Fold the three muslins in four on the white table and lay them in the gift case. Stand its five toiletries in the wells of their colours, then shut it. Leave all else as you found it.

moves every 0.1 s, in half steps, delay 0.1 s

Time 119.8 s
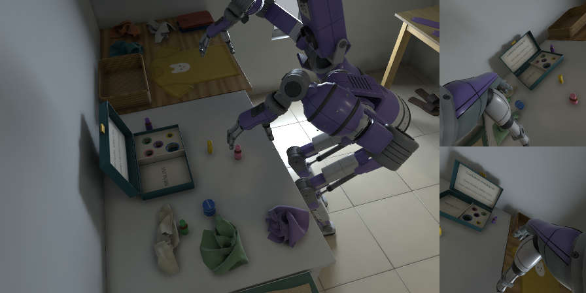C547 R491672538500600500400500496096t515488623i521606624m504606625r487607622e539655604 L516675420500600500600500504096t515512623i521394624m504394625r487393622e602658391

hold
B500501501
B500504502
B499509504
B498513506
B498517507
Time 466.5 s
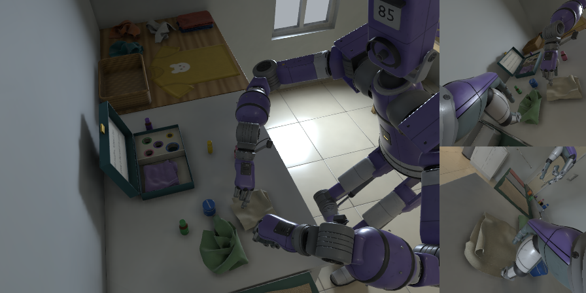C547 R510735411479598493499493400039t515509625i515583626m506543574r490540566e537682509 L522696350479597515579526445014t515473624i515433625m506456574r490460566e616687326

R505504508500530500500e504508505
R504504505500528500500
R504506505500520500500
R503506502500512500500
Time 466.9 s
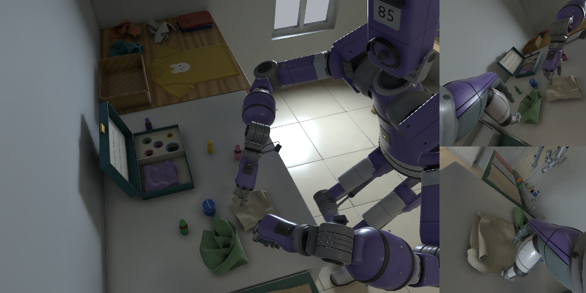C547 R511736413478598498478493403039t515509625i515583626m506543574r490540566e539684511 L522696350479597515579526445014t515473624i515433625m506456574r490460566e616687326

R502506501
R502508501
R503510502
R503512502
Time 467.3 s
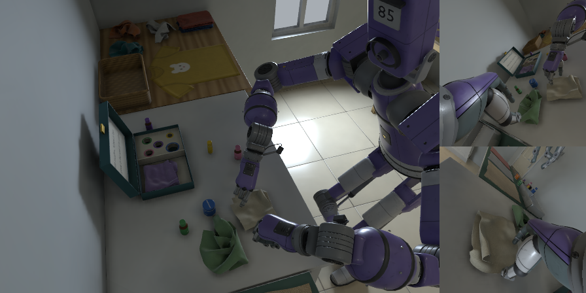C547 R511738413478598499475493404039t515509625i515583626m506543574r490540566e539686511 L522696350479597515579526445014t515473624i515433625m506456574r490460566e616687326

R502512501
R499512502
hold
R500504500
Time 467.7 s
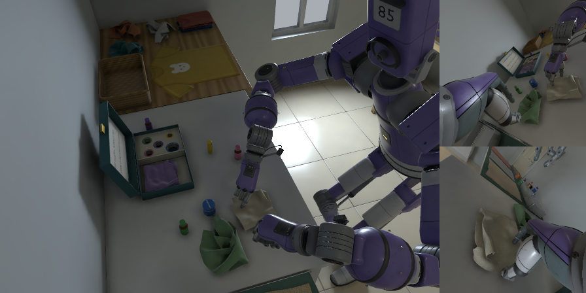C547 R511740414478598499475493403039t515509625i515583626m506543574r490540566e540687511 L522696350479597515579526445014t515473624i515433625m506456574r490460566e616687326

Rt500501500
Rt501501499
Rt501500500i500498500
R501504503t501505500i500492500
R501502506t500511500i500488500
R501504506t500511500i500490500
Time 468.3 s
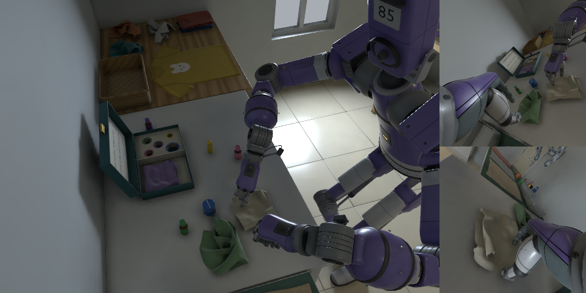C547 R512740414478598499475493403035t515511624i515578626m506543574r490540566e540687511 L522696350479597515579526445014t515473624i515433625m506456574r490460566e616687326

R501504506t501510500
R501502506t501505499i500492498r500500499
R500502507t502513497i502484496m500500497r500500497
R500502507t502519496i502479494
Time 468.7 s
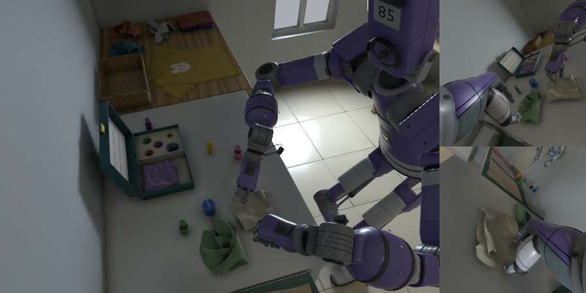C547 R512740415478598499475493403019t514521624i515567625m506543573r490540566e540687512 L522696350479597515579526445014t515473624i515433625m506456574r490460566e616687326

R503500507t502515497i502485496m501500497r500500497
R504500505t499493502i498514503m500500502r500500502
R501500506
Rr500500503
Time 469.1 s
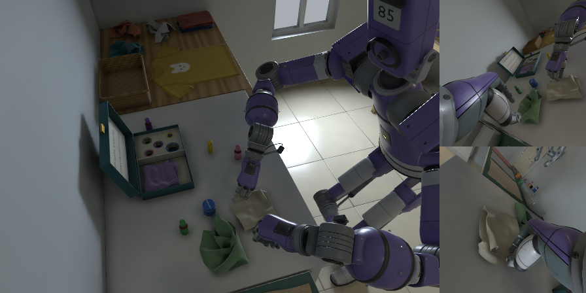C547 R512740417478598499475493403007t515530623i516561623m506543572r490540564e541687514 L522696350479597515579526445014t515473624i515433625m506456574r490460566e616687326

Rt500495501m500501502
R500500500t500497501
R500496500i500501501
R500492500t501497501
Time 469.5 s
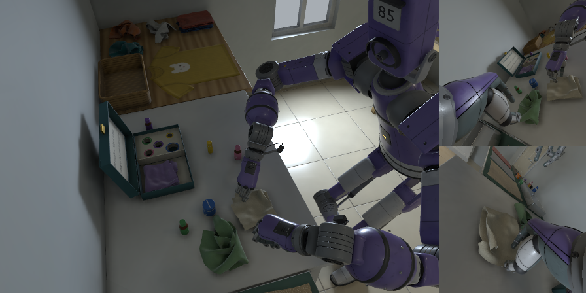C547 R512740417478598499475493403019t515524624i515570625m506544574r490540566e541687514 L522696350479597515579526445014t515473624i515433625m506456574r490460566e616687326

R500488500t501499500
R500486500t500501500
R500484500
R500482500
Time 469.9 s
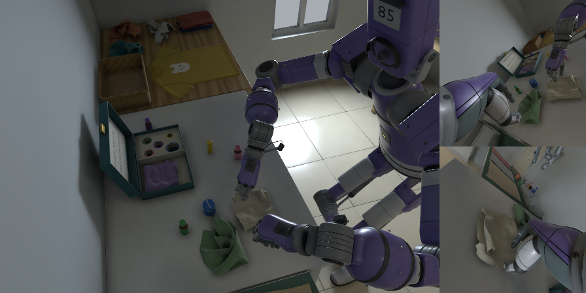C547 R512737417478598499475493403020t515522625i515571626m506544574r490540566e541686514 L522696350479597515579526445014t515473624i515433625m506456574r490460566e616687326

R502482497502494501500
R503480492503484502500
R505480484506478502500
R510478478506478502500
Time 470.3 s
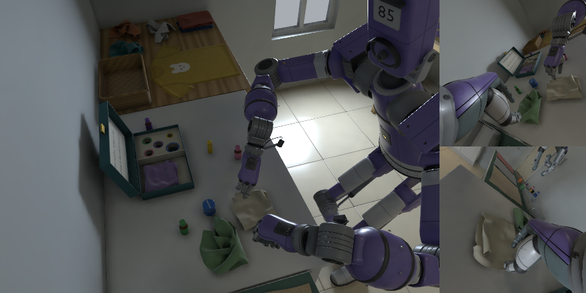C547 R513733416477597499482495402020t515523625i515571626m506544574r490540566e539683514 L522696350479597515579526445014t515473624i515433625m506456574r490460566e616687326

R514478471506478502500
R514476467508478503500
R510480473506484502500
hold
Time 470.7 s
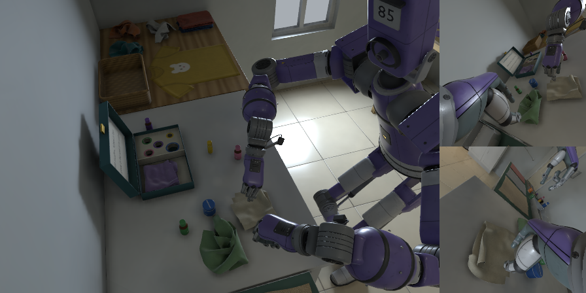C547 R516728409476597500499500400020t515523625i515571626m506544574r490540566e536679508 L522696350479597515579526445014t515473624i515433625m506456574r490460566e616687326

R501500498500498500500
hold
hold
R489502495498492499500
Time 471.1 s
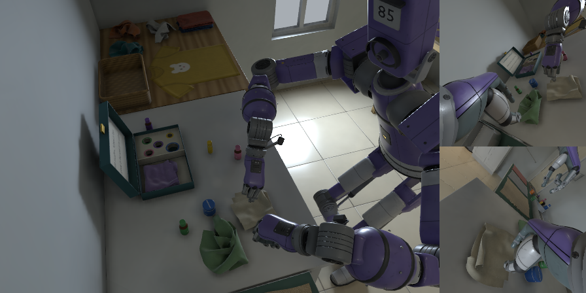C547 R516728409476597500501500400020t515523625i515571626m506544574r490540566e535679506 L522696350479597515579526445014t515473624i515433625m506456574r490460566e616687326

R471506486499480497500
R461508479498472496500
R462510478498468496500
R468512484497470498500
